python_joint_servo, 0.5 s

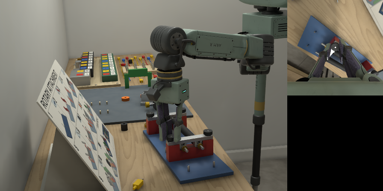R joints -65 107 89 48 78 101 -20, 731 426 88, 0 0 -100, 58 -81 0, 22. Torso joints 592. Base. Camera 1059 1336 483, -26 -92 -29, -96 29 -5
arm.servo_j([-1.139, 1.864, 1.562, 0.844, 1.357, 1.771, -0.345])
arm.gripper.move(0.022)
torso.move(0.592)
base.move(0.000, 0.000, 0.000)

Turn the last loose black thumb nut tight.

arm.servo_j([-1.136, 1.845, 1.523, 0.842, 1.396, 1.786, 0.712])
arm.gripper.move(0.013)
